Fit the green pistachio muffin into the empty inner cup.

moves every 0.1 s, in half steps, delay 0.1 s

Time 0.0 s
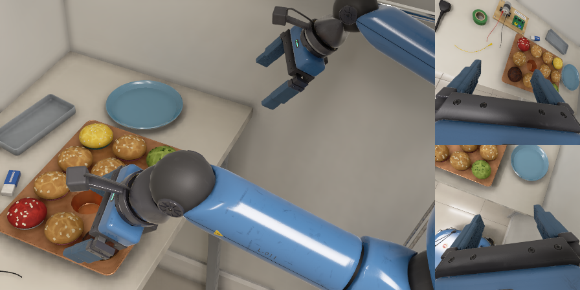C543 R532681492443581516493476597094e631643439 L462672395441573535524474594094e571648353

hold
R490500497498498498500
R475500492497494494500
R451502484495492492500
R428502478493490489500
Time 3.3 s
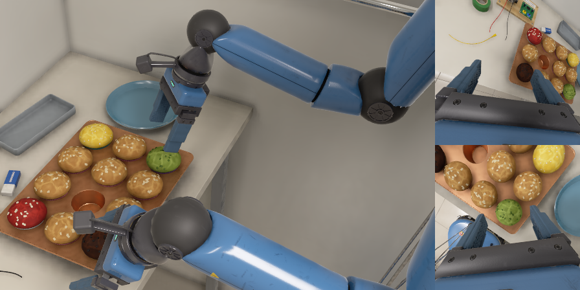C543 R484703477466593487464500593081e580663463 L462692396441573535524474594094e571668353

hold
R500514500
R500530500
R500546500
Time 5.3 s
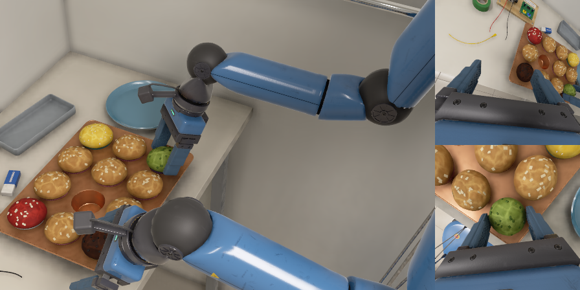C543 R484720477466593487464500593067e581664462 L462692396441573535524474594094e571668353

R500498500500500500497
R500484500
R500466500500500500497
R498442498
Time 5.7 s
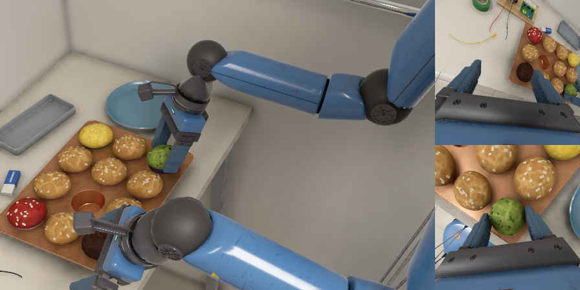C543 R484718477466593487464500593064e581664462 L462692396441573535524474594094e571668353

R494424496500500500497
R476426480
R455442462500500500497
R436466448
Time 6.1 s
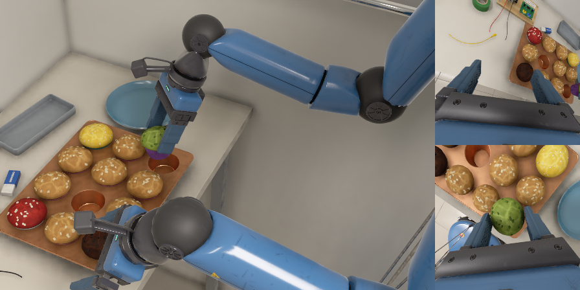C543 R481703473466593487464500593061e578663462 L462692396441573535524474594094e571668353

R427488442500500500497
R423496437
R425498437498500500497
R427502442
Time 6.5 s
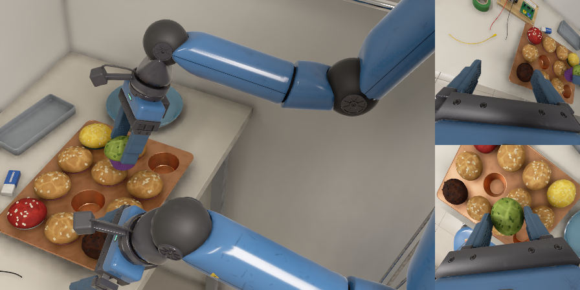C543 R464700460466593487464500593059e565657460 L462692396441573535524474594094e571668353

R432506446500502502500
R449510458500502502497
R468514473
R485510489
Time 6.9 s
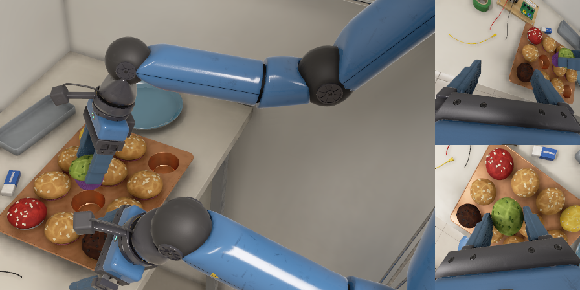C543 R451702449466593487465500594057e551648456 L462692395441573535524474594094e571668353

R496502498500500502497
hold
hold
R502514500500498500500
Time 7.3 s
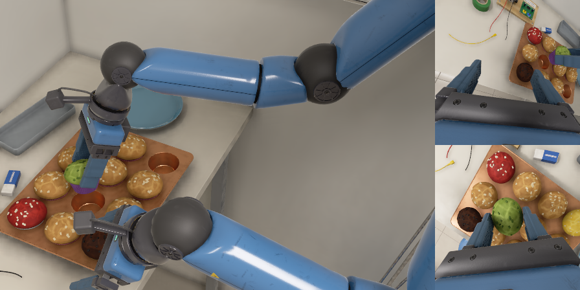C543 R450703449466593487465500594056e551648455 L462692396441573535524474594094e571668353

R502532500
R502548500
R502556500502500500500
R500548500
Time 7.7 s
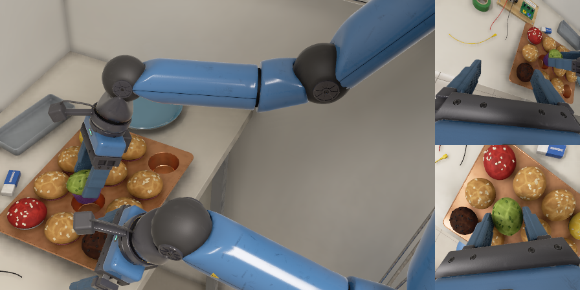C543 R451711449466593487464500593055e550648455 L462692395441573535524474594094e571668353

R500534500
R502526500
R502522500
R500510500
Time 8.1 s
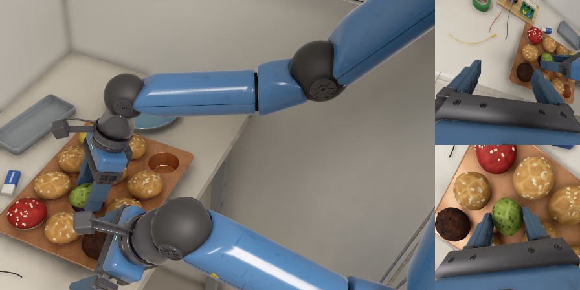C543 R451719449466593488464499593055e549646455 L462692396441573535524474594094e571668353

R500502500
hold
hold
R502500500500500500526
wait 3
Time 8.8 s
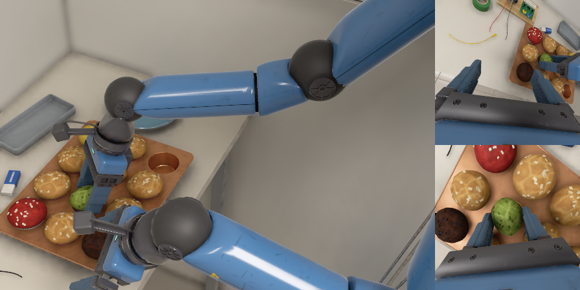C543 R451720449466593487464499593061e549646455 L462692396441573535524474594094e571668353

R500498500
hold
R500496500
R500482500
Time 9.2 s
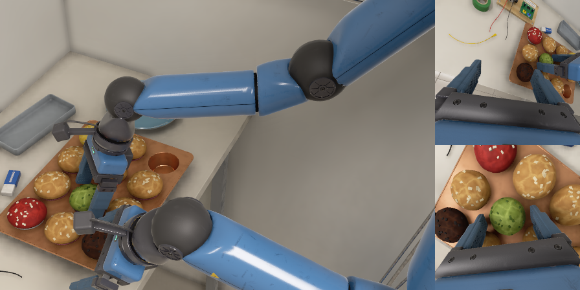C543 R451720449466593487464499593081e549646455 L462692396441573535524474594094e571668353

R502460502
R508434503
R514414505500500500512
R523408508
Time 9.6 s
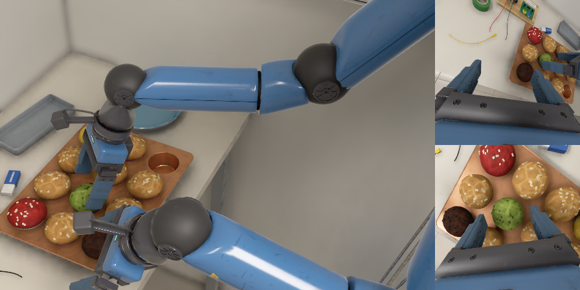C543 R452709450466593488464499593081e552649456 L462692396441573535524474594094e571668353

R533416511
R531438511
R523460510
R512480505
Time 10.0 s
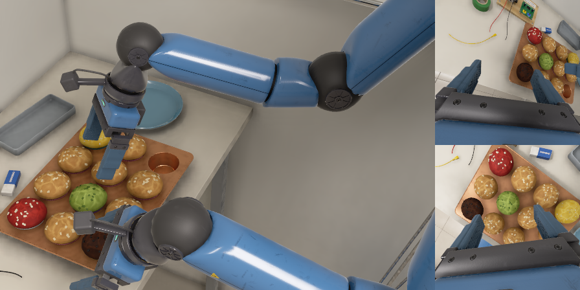C543 R458693452465593488464499593093e557653456 L462692396441573535524474594094e571668353

hold
R500500500
hold
hold
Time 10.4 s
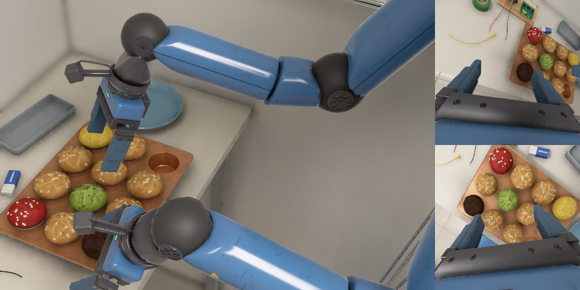C543 R459691452466593487464499593093e557653456 L462692396441573535524474594094e571668353

hold
hold
hold
hold
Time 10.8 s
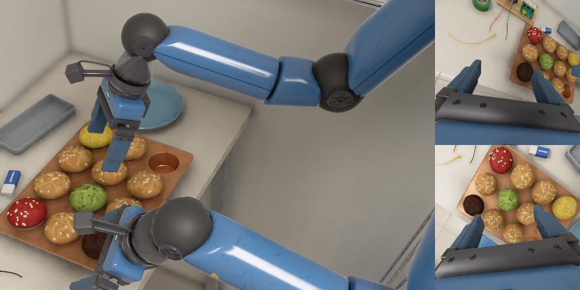C543 R459691452466593487464499593093e557653456 L462692396441573535524474594094e571668353

hold
hold
hold
hold
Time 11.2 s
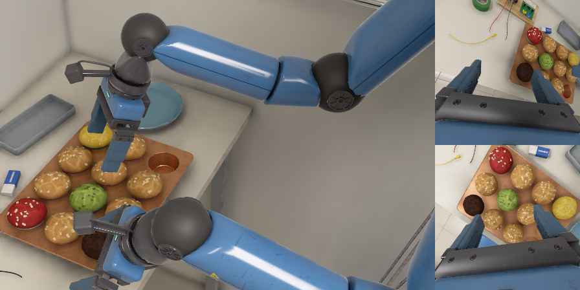C543 R459691452466593487464499593093e557653457 L462692396441573535524474594094e571668353

done
